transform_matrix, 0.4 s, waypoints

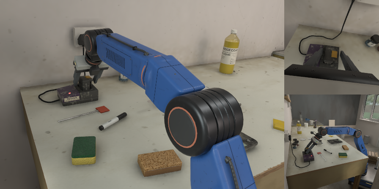R 997 -712 73, 46 -45 -76, -70 -71 0, 76. Camera 516 187 466, 22 -89 -41, -96 -27 6
matrix: 0.542 -0.703 0.461 0.997 -0.536 -0.711 -0.454 -0.712 0.647 -0.001 -0.762 0.073; gripper: 0.076

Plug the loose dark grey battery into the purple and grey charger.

matrix: 0.542 -0.703 0.461 0.974 -0.537 -0.711 -0.453 -0.690 0.646 -0.002 -0.763 0.136
